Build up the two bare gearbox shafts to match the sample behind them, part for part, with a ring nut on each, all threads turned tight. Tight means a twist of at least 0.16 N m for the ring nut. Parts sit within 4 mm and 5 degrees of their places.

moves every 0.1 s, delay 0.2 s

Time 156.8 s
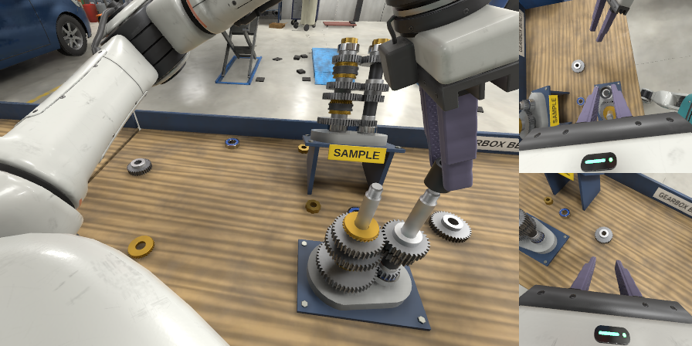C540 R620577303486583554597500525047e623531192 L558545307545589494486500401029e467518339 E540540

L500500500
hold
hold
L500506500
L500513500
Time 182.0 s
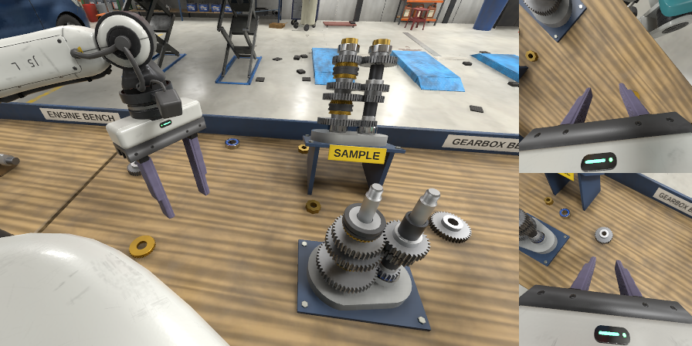C540 R620577303486583554597500525047e623531192 L468583331511599490432500427066e391527311 E540540

L473509502498494499500e486502475
L475511499497494497500e486506474
L478512497497494496500e488508475
L481513496497494496500e489509476
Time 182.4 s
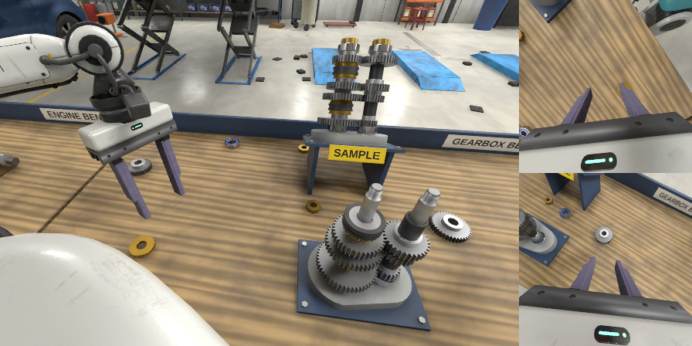C540 R620577303486583554597500525047e623531192 L455587334513599488439498421066e385526300 E540540

L484514494497494495500e491512477
L488513494497495494500e493513480
L491513493496496494500e494515483
L493514492497496494500e496513484
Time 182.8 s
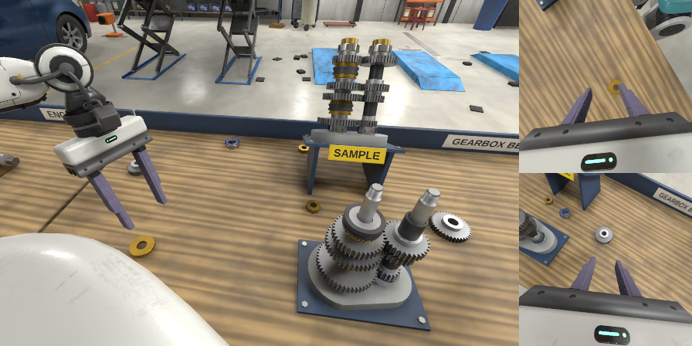C540 R620577303486583554597500525047e623531192 L446593331522596485447499415066e379532287 E540540

Re500500500 L495513492497497494500e496513484
L498512492497497494500e498513487
L499511494498497495500e498512488
L500509494498498496500e499511491
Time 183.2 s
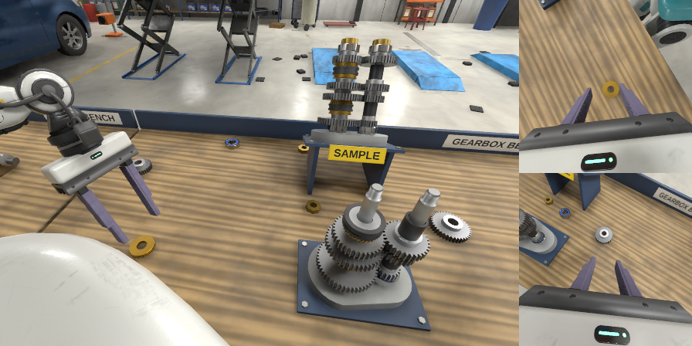C540 R620577303486583554597500525047e623531192 L444598328531593481451499413066e377536281 E540540

L501507495498499496500e499511492
L501506496499499497500e500508494
L500505497499499498500
hold
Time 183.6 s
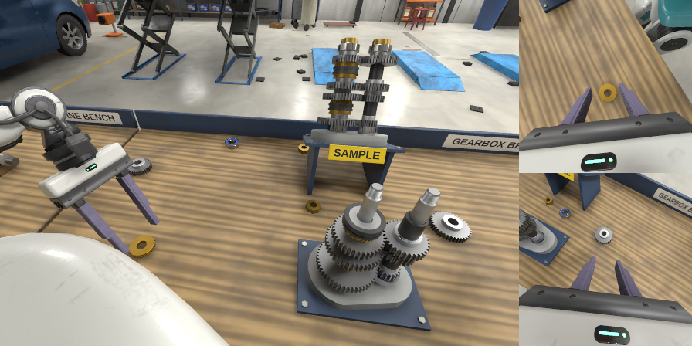C540 R620577303486583554597500525047e623530192 L444603326539590479454500411066e377542276 E540540

hold
hold
hold
L501500500
hold
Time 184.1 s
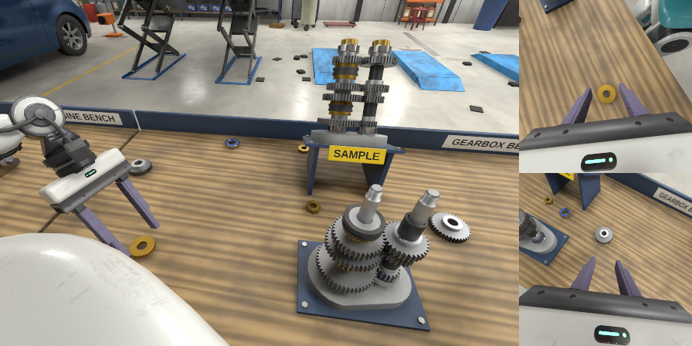C540 R620577303486583554597500525047e623531192 L444604325540589479454500411066e377543276 E540540

L500500500
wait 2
L499507500
L499513500
L499513501
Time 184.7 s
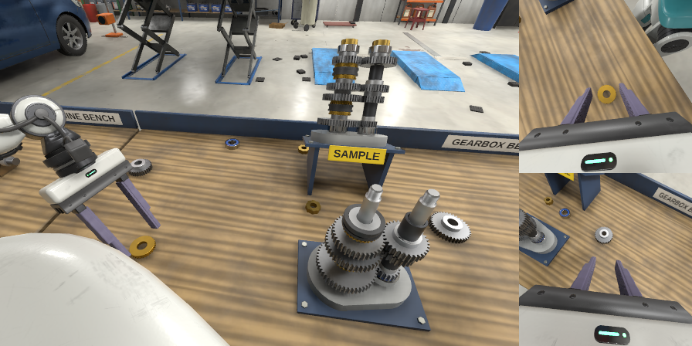C540 R620577303486583554597500525047e623531192 L444604325540589479454500411066e377543276 E540540

L500510501
L500506500
hold
hold
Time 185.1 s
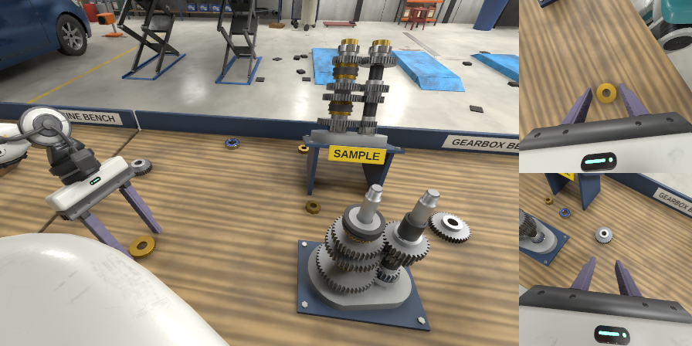C540 R620577303486583554597500525047e623531192 L444609325540589479454500411066e377543276 E540540

L500500500500500500460
L500500500500500500460
L500500500500500500460
L500500500500500500460
L500500500500500500490
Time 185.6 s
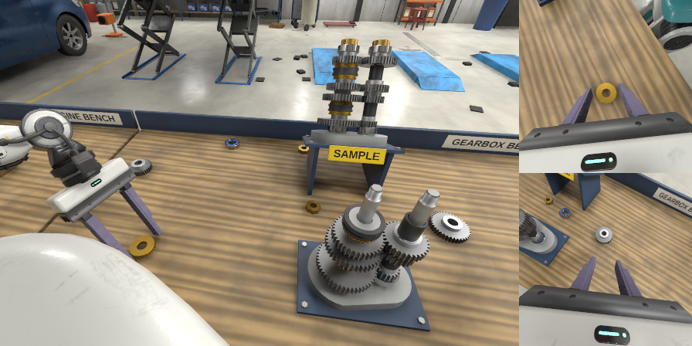C540 R620577303486583554597500525047e623531192 L444610325540589479454500411054e377542276 E540540

L500500500500500500490
L500500500500500500490
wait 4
L500487500e500502499
L501474500e499502497
L507467498e500500502
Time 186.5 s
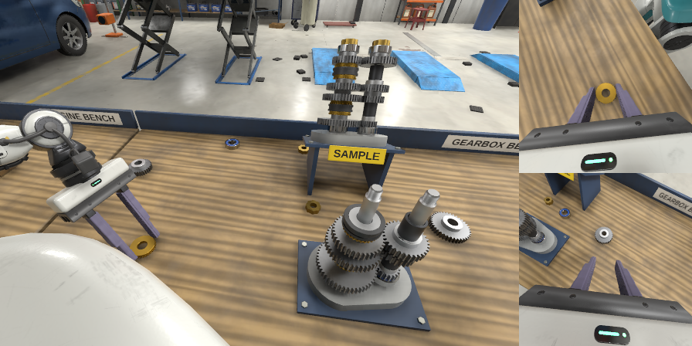C540 R620577303486583554597500525047e623531192 L444609325540589479454499411050e377542276 E540540

L516466497500500500500e501500508
L529468495
L539470494500499499500
L543472493
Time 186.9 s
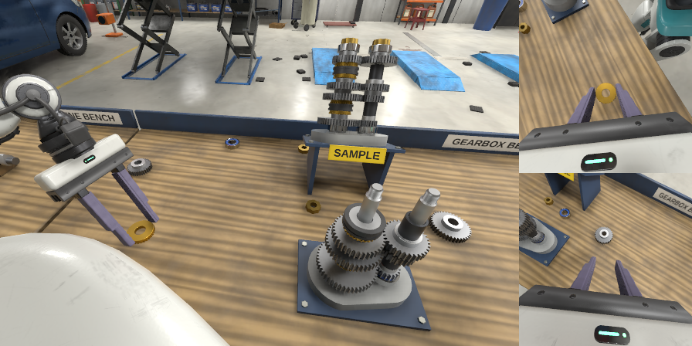C540 R620577303486583554597500525047e623531192 L449595325540589480455500411050e377543277 E540540

L543472492499499499500
L543472492499499499500
L544472493500499499500
L544472493500499499500
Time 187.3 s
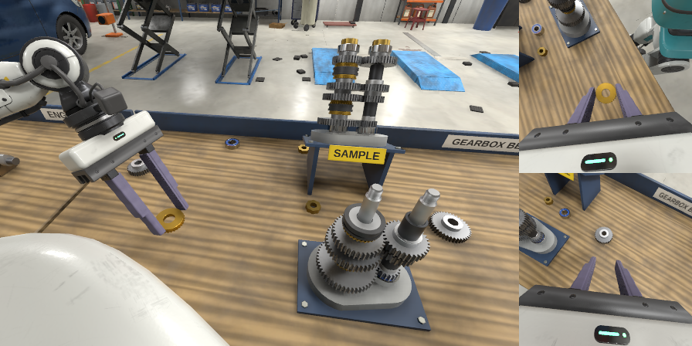C540 R620577303486583554597500525047e623531192 L469581321540589480456500410050e381539294 E540540

L544472492500499499500
L543472493500499499500
L543472493500499499500
L544472493499499499500
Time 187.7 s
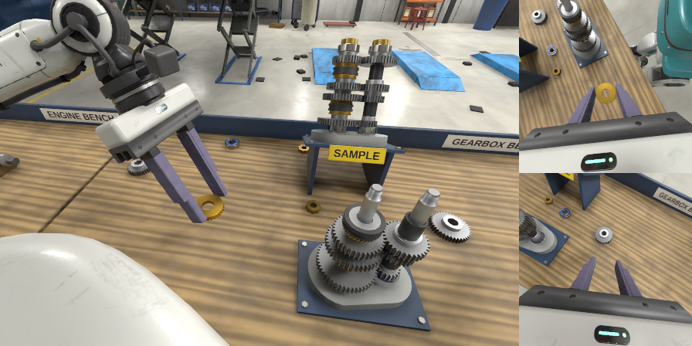C540 R620577303487583554597500525047e623531192 L486570318540589481457500410050e389536309 E540540

L544473493500498499500
L544473493e545481531
L544474492500499499500e545477525
L545477492
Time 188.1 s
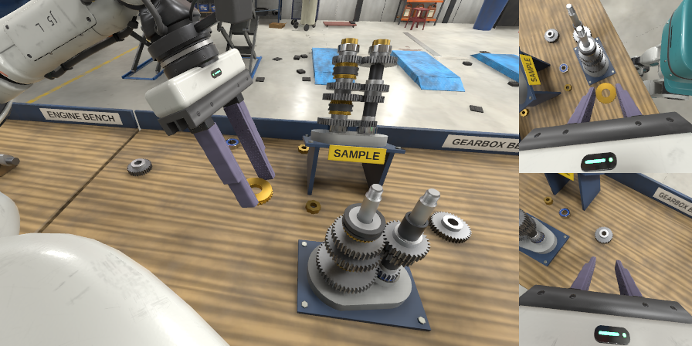C540 R620577303487583554597500525047e623530192 L505558315541589481459500409050e407531327 E540540

L547482492500499499500
L550487492
L549492492500499499500
L541496493500499499500
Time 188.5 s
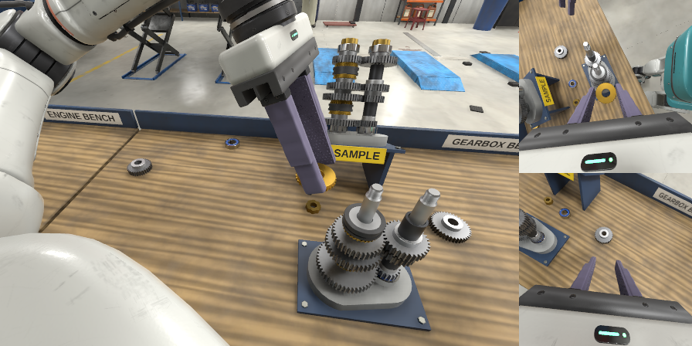C540 R620577303487583554597500525047e623530192 L525549311541589482460500409050e428521337 E540540

L530499495
L516501498500499499500
hold
hold
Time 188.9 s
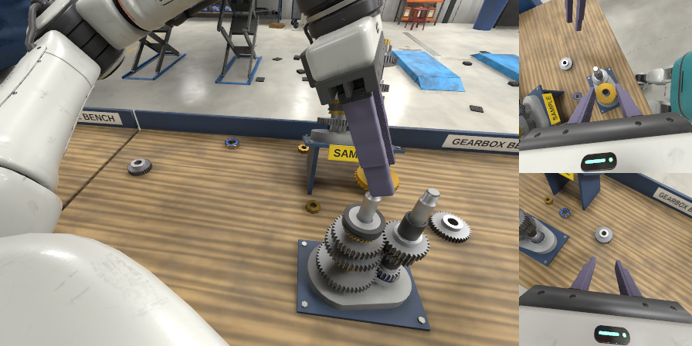C540 R620577303486583554597500525047e623530192 L541548308541589482461500408050e446516340 E540540

L499499500
hold
hold
hold
L500505500
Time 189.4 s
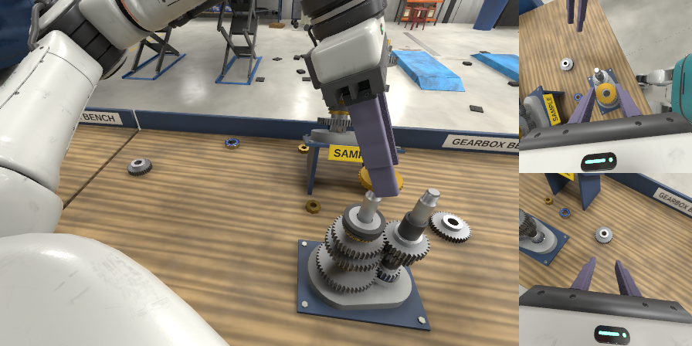C540 R620577303486583554597500525047e623531192 L542548308542589482461500408050e447516340 E540540

L500511500
L500514500
L500514500e496503500
L500514500
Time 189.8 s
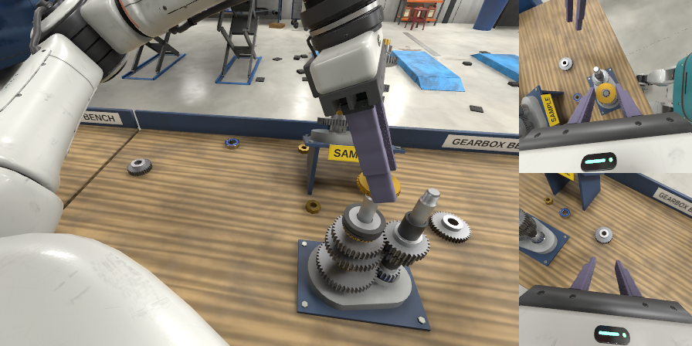C540 R620577303486583554597500525047e623531192 L542551308542589482461500408050e446517340 E540540

L499514500
L499519500
L500523500
L500520500
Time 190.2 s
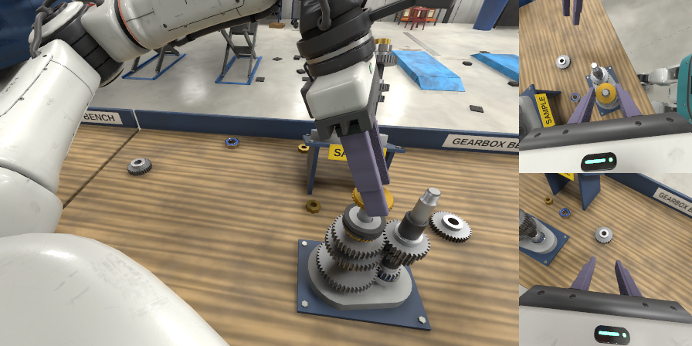C540 R620577303486583554597500525047e623530192 L542557308542589482461500408050e445519340 E540540

L500514500500500500510
L500507500500500500509
hold
hold
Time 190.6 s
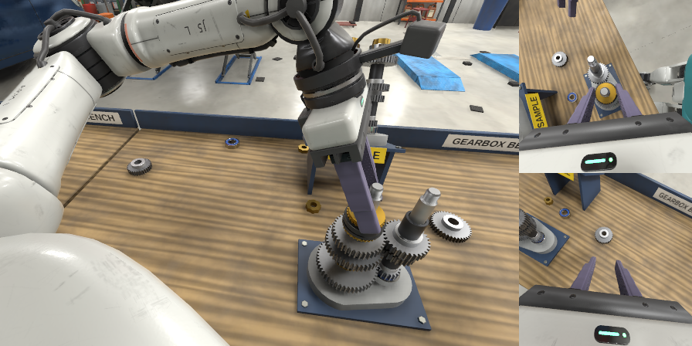C540 R620577303486583554597500525047e623530192 L542565308542589482461500408051e444523341 E540540

hold
hold
R496507511499499500500 L488496504
R492514523498499499500 L475491509
R487519534497499499500 L463491513
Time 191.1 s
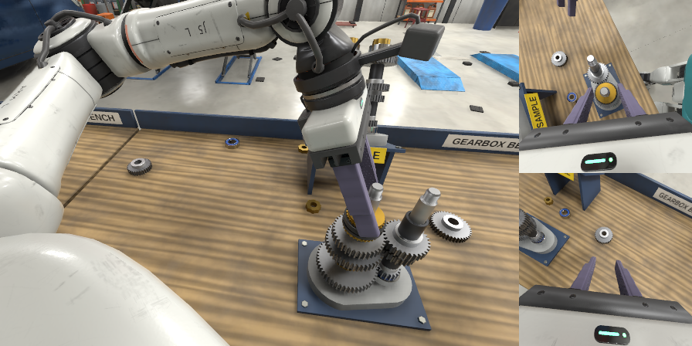C540 R619578305486583554597500525047e622531194 L540565309542589482461500408059e441523341 E540540

R486521539497498499500 L456495512
R486525540496498499500 L453502510
R486526539496498498507 L452508508
R486525539497498498500 L453512507
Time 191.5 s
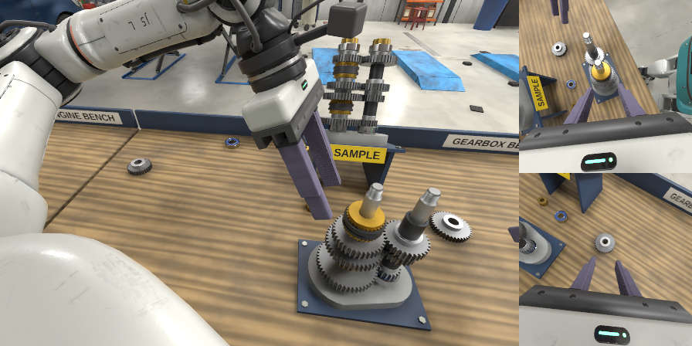C540 R614587321485586548596501528047e618533213 L522563314542589482461500408059e423527336 E540540

R487525538498499498500 L453515506
R490521532498499499500 L453516506
R493516523498499499500 L453516505
R496508512 L454516505
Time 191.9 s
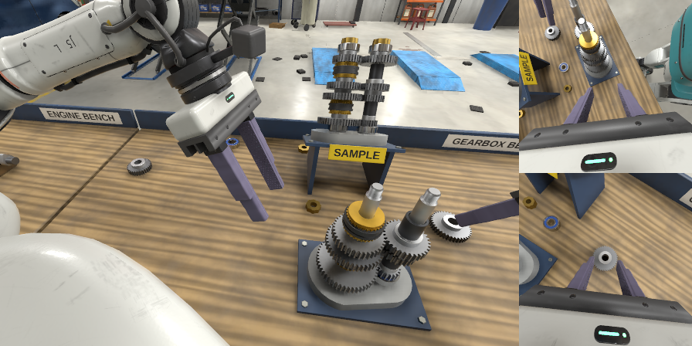C540 R608597335486589544595500530054e611536228 L504568317542589482461500408059e407532327 E540540

R499503503 L456517504
Re500500498 L464515504e476509466
L474511503
L486506502
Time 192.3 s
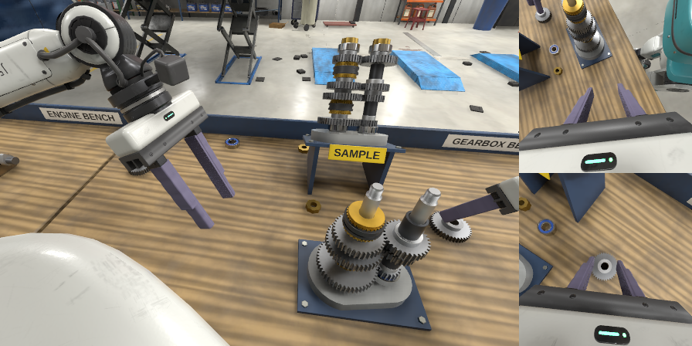C540 R607600339486589543595500531054e606538236 L484575319542589482461500408059e389536309 E540540

hold
hold
hold
R500507500
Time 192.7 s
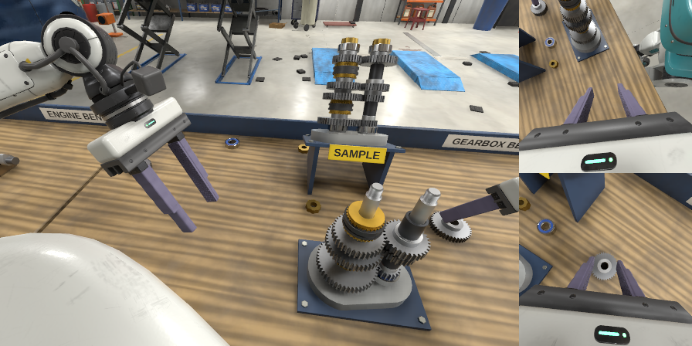C540 R607600339486589543595500531054e606538236 L479577319542589482461500408059e385538302 E540540

R500513500
R500514500
R500509501
R500505500
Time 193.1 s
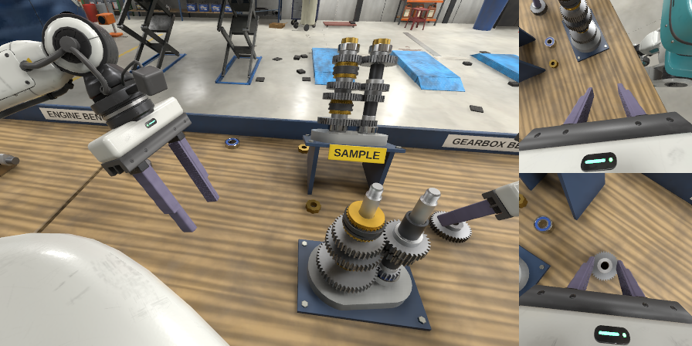C540 R607604339486589543595500531054e606540236 L479577319542589482461500408059e385538302 E540540

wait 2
R500500500500500500460
R500500500500500500460
R500500500500500500460
hold
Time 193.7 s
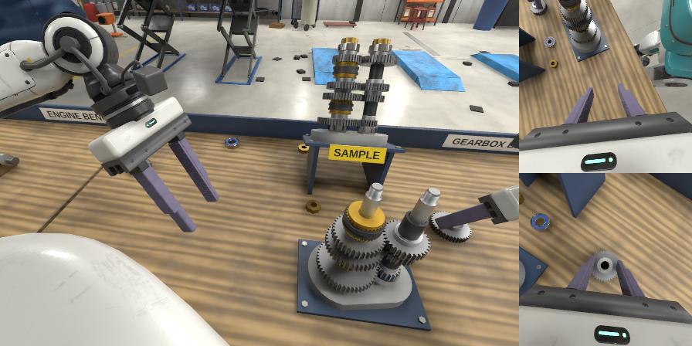C540 R607606339486589543595500531054e606541236 L479577319542589482461500408059e385538302 E540540

R500500500500500500460
hold
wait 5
R501487500
R500473500
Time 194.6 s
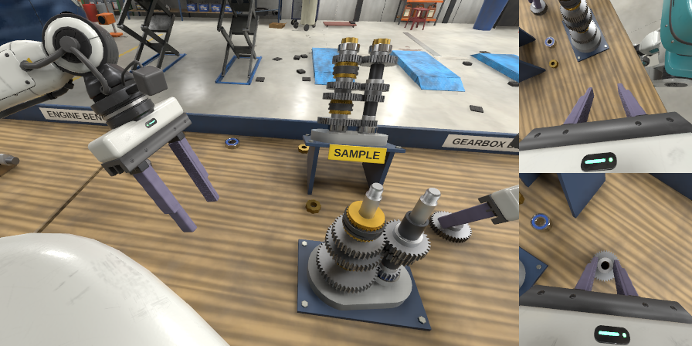C540 R607606339486589543595500531038e606541236 L479577319542589482461500408059e385538302 E540540

R495460499
R489455494501499500500
R482453489501498500500
R476454485500498500500
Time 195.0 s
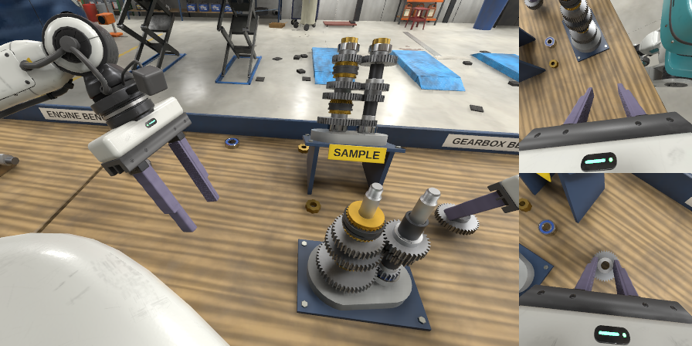C540 R606597339486589543595500531038e606536235 L479577319542589482461500408059e385538302 E540540

R472455483500498500500
R472454483500497500500
R472454483500497501500
R472455483500498501500
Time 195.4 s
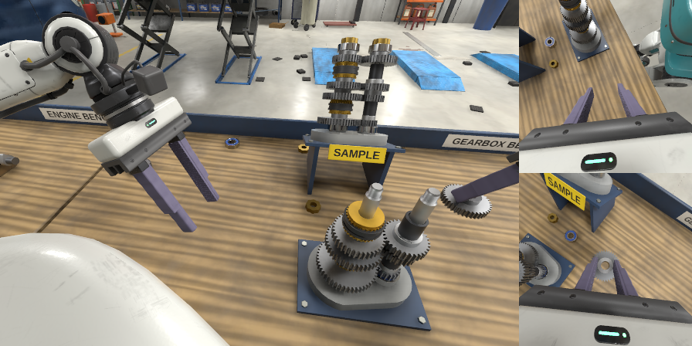C540 R597577333486589543594499533038e610526229 L479577319542589482461500408059e385538302 E540540

R471456482500498500500e499475490
R470457481500497500500e497475492
R467461480500497501500e497479492
R462468477500497501500e498482492
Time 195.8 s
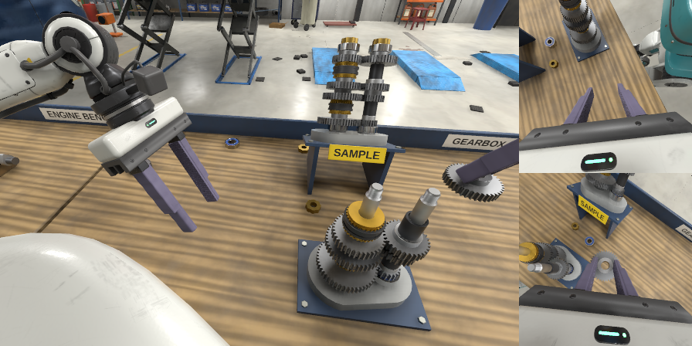C540 R583556324484589542593499537038e609514224 L479577319542589482461500408059e385538302 E540540

R458478474500497500500e499485491
R457487474500497500500e499488492
R463494477
R472498483500498501500
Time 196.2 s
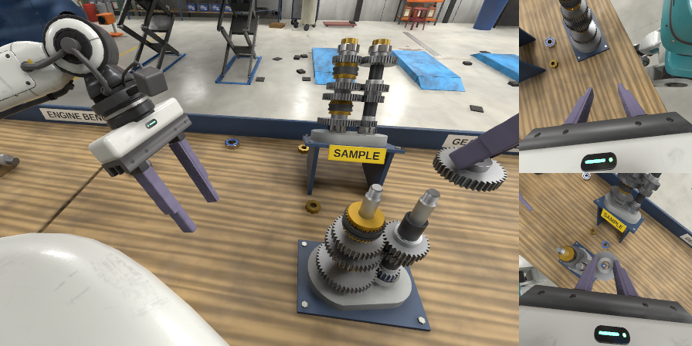C540 R569545316482589541591499540038e609508222 L479577319542589482461500408059e385538302 E540540

R485500491
R496499497
hold
L500500500
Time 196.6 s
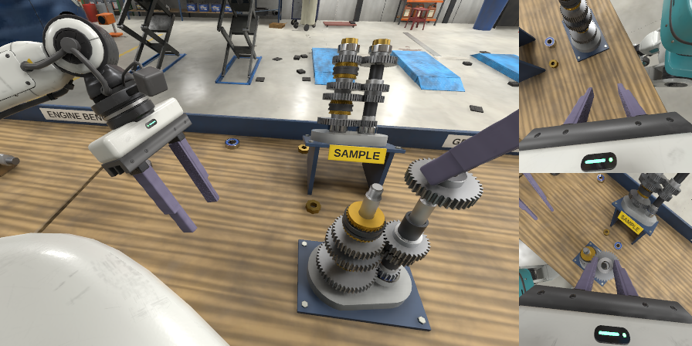C540 R556545308481589541590500543038e609506220 L479577319542589482461500408059e385538302 E540540

hold
hold
R499505500
R499512500
R500515500
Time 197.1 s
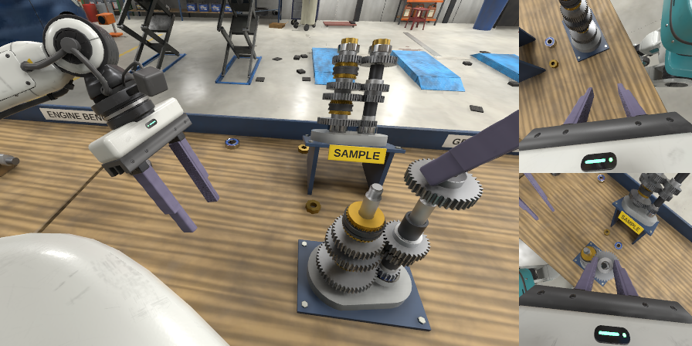C540 R556545308481589541590500543038e609506220 L479577319542589482461500408059e385538302 E540540

R500515500
R500517500
R500519500
R500518499
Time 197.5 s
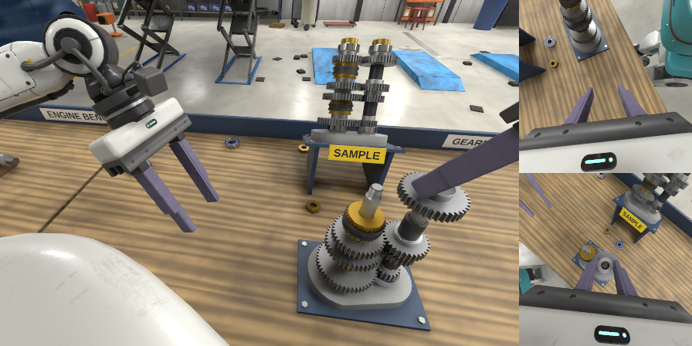C540 R556552308481589541590500543038e610510220 L479577319542589482461500408059e385538302 E540540

R499516500500500500510
R499511500500500500508
hold
R500501499
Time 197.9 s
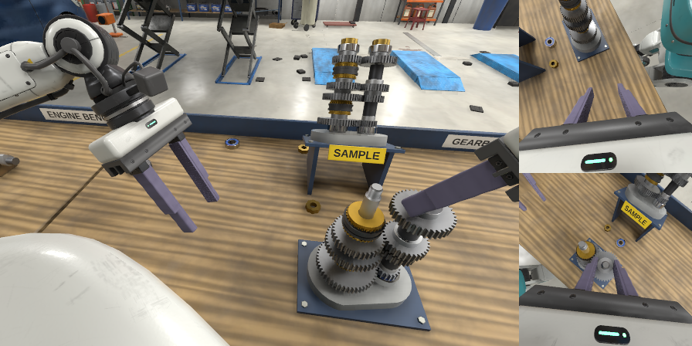C540 R556559308481589541590500543038e612513220 L479577319542589482461500408059e385538302 E540540

hold
hold
hold
hold
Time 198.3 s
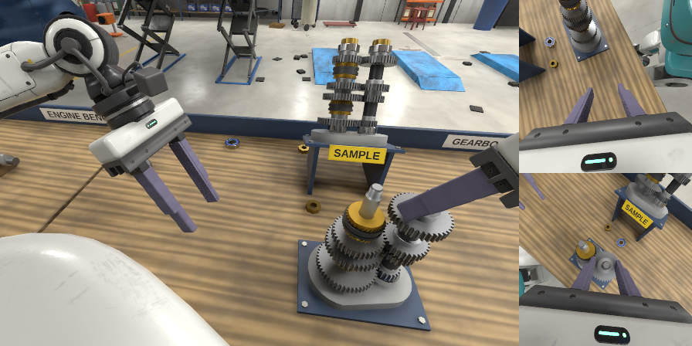C540 R556560308480589541590500543046e612513220 L479577319542589482461500408059e385538302 E540540

hold
R508495489 L490503512500499500500
R518490478 L480506524500498500500
R532492476 L472507532500498500500
R542500481e513507467 L468509537501497500500e496503491
R548510491 L466510540501497500500e498504494
